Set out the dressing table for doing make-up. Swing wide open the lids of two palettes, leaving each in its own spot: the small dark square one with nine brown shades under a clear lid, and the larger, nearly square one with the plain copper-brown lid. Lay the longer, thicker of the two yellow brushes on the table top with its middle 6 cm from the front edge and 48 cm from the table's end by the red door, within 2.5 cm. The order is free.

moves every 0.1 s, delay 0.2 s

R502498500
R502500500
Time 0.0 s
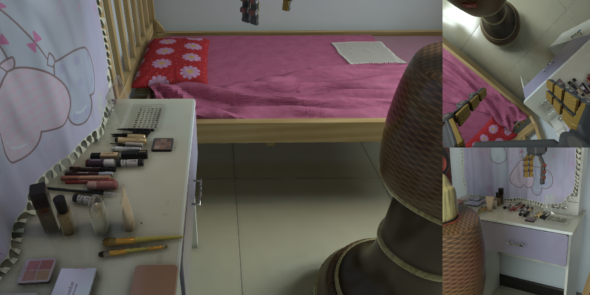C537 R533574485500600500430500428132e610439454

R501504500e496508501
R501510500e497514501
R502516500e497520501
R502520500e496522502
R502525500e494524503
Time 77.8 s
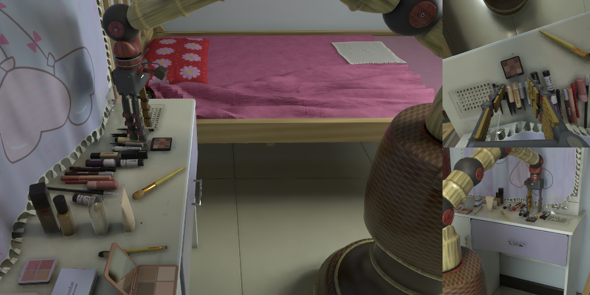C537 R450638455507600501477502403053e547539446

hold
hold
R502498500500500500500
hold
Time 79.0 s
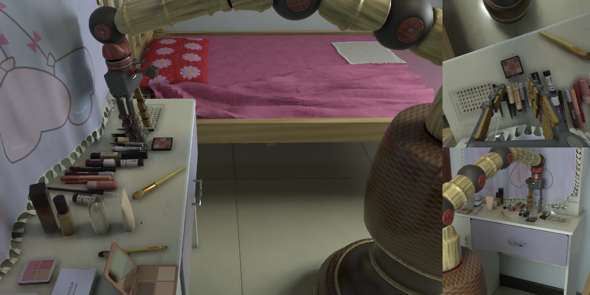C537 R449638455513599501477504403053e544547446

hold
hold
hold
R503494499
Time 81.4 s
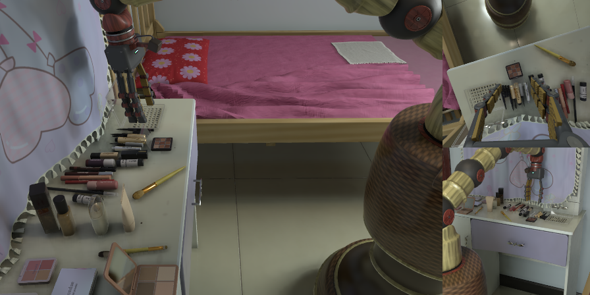C537 R455621454514599500477503403074e548535445

R553486494
R552486495
R543488495
R532491497
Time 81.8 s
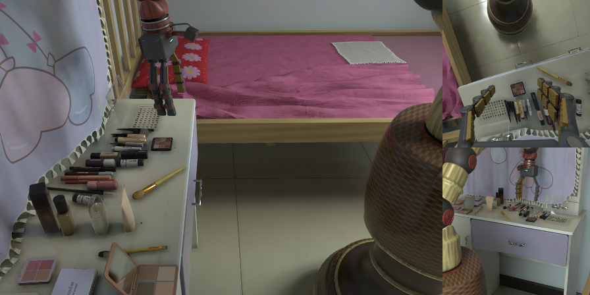C537 R476614452513599500477503403100e564510444

R517496498
R506498500
R501498500
hold
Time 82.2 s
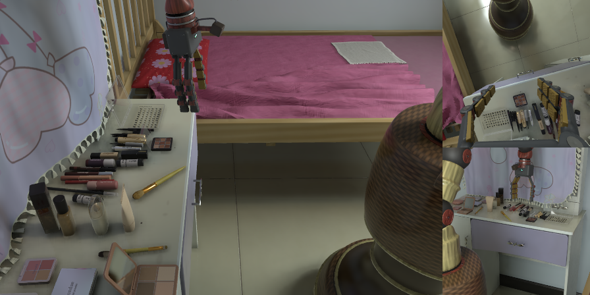C537 R488611451513599500477503403100e575499443

hold
hold
R501498500
R500498500
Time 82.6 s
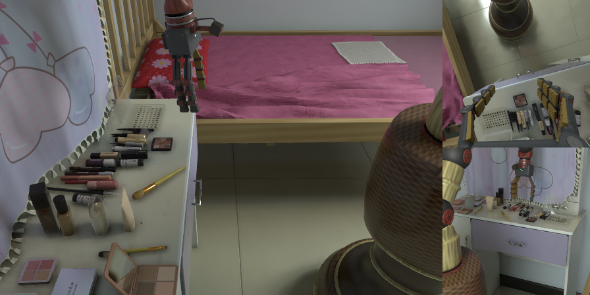C537 R487611451514599500477503403100e575499443

hold
hold
hold
hold
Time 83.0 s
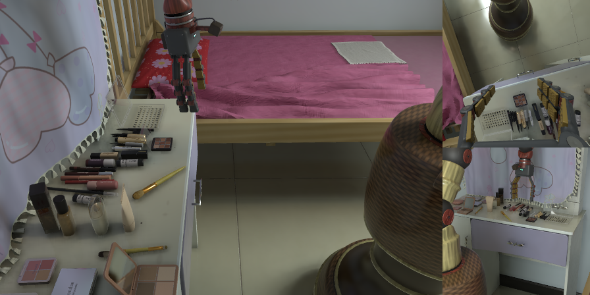C537 R487611451514599500477503403100e574500443

hold
hold
hold
hold
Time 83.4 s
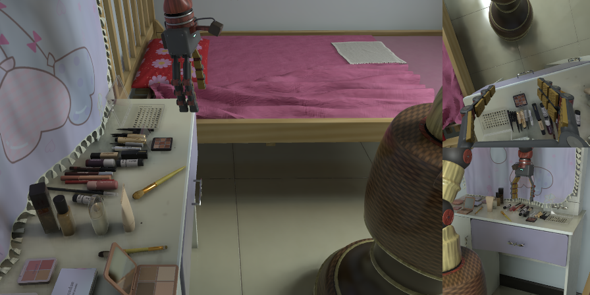C537 R487611451514599500477503403100e575500443

hold
hold
hold
hold
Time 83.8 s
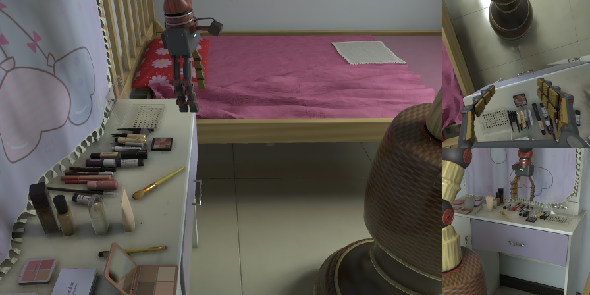C537 R487611451514599500477503403100e575500443

done
